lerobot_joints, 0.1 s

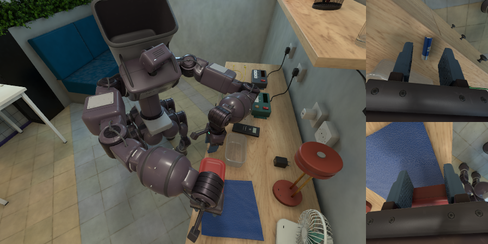R joints 132 41 -77 46 95 -92 -100, 927 -98 79, -5 4 -100, -71 -71 0, 49. L joints 107 56 -49 107 -94 100 -36, 712 78 62, -5 -14 -99, -95 32 0, 42. Torso joints 43. Camera 1080 -229 683, -64 31 -70, 48 87 -6
{"right_j1.pos": 132.2, "right_j2.pos": 40.5, "right_j3.pos": -77.4, "right_j4.pos": 46.1, "right_j5.pos": 95.1, "right_j6.pos": -92.4, "right_j7.pos": -100.1, "right_grip.pos": 52, "left_j1.pos": 107.1, "left_j2.pos": 55.5, "left_j3.pos": -48.8, "left_j4.pos": 106.7, "left_j5.pos": -93.9, "left_j6.pos": 99.6, "left_j7.pos": -36.0, "left_grip.pos": 45, "t1.pos": 43.2}

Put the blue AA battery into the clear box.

{"right_j1.pos": 132.2, "right_j2.pos": 40.6, "right_j3.pos": -77.3, "right_j4.pos": 46.1, "right_j5.pos": 95.1, "right_j6.pos": -92.4, "right_j7.pos": -100.1, "right_grip.pos": 46, "left_j1.pos": 106.1, "left_j2.pos": 55.4, "left_j3.pos": -51.1, "left_j4.pos": 106.8, "left_j5.pos": -97.3, "left_j6.pos": 99.6, "left_j7.pos": -35.9, "left_grip.pos": 45, "t1.pos": 43.0}
